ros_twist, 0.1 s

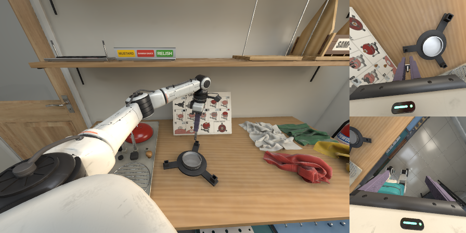R 336 -161 1258, 0 0 -100, 0 -100 0, 128. L 574 407 991, -1 1 -100, -86 -51 0, 14. Base. Head 50 30. Camera 128 69 1381, 56 66 -50, 77 -64 0

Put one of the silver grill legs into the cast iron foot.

right_twist: {linear: {x: 0.000, y: 0.000, z: 0.000}, angular: {x: 0.00, y: 0.00, z: 0.00}}
right_gripper: {position: 0.128}
left_twist: {linear: {x: 0.025, y: -0.016, z: -0.035}, angular: {x: -0.03, y: -0.04, z: -0.10}}
left_gripper: {position: 0.000}
cmd_vel: {linear: {x: 0.000, y: 0.000}, angular: {z: 0.00}}
head: {pan: 0.00, tilt: 0.00}
